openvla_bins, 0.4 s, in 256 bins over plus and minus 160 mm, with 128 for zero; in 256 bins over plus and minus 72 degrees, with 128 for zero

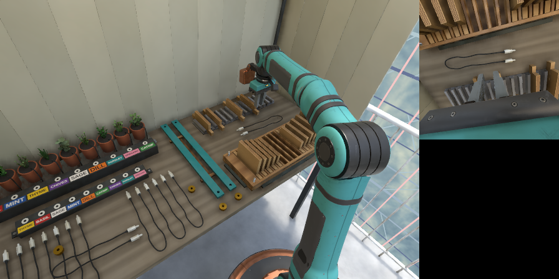R 224 -165 1116, -2 71 70, -83 38 -41, 19. Base. Camera 805, 3 -71 -70

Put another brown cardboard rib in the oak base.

79 108 174 128 128 128 45 128 128 128
